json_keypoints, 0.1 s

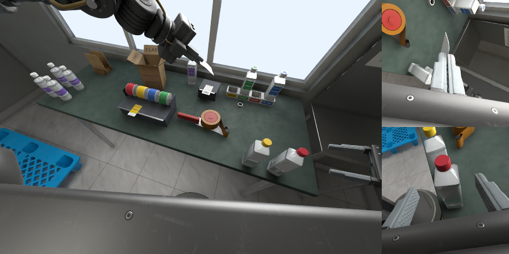R 297 -442 1024, 37 78 -50, 91 -42 0, 84. L 547 6 1196, 28 -70 -66, 7 -67 74, 0. Base. Camera 121 4 1426, 56 4 -83, 6 -100 0
{"right": {"points": [253.3, -535.8, 1084.3, 250.0, -419.7, 1024.1, 344.5, -463.7, 1024.3]}, "left": {"points": [513.7, 89.7, 1275.1, 547.8, -0.9, 1203.4, 546.4, 12.7, 1188.4]}, "base": [0.0, 0.0, 0.000]}

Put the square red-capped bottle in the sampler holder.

{"right": {"points": [261.2, -517.3, 1065.7, 257.8, -401.2, 1005.5, 352.3, -445.2, 1005.6]}}
